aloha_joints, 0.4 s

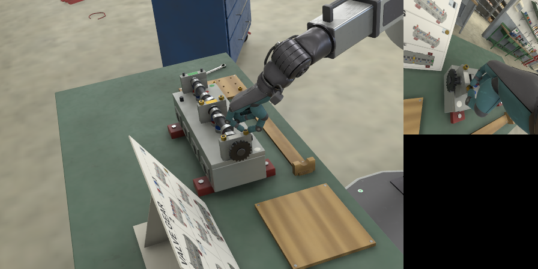R joints -23 86 129 -34 -69 67, 706 183 147, 0 0 -100, 80 -60 0, 0, tips 14 37 105, 19 58 103, 7 32 70, -8 29 65, -17 31 56. Torso joints 711. Base. Camera 1052 1185 850, -19 -81 -55, -95 30 -12
[-0.402, 1.505, 0.129, -0.594, -1.211, 1.176, 0.00, 0.014, 0.037, 0.105, 0.019, 0.058, 0.103, 0.007, 0.032, 0.070, -0.008, 0.029, 0.065, -0.017, 0.031, 0.056, 0.711, 0.000, 0.000, 0.000]

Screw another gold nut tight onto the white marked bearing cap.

[-0.403, 1.521, 0.129, -0.593, -1.231, 1.169, 0.00, 0.014, 0.036, 0.105, 0.019, 0.059, 0.103, 0.007, 0.031, 0.071, -0.008, 0.028, 0.066, -0.017, 0.031, 0.057, 0.710, 0.000, 0.000, 0.000]
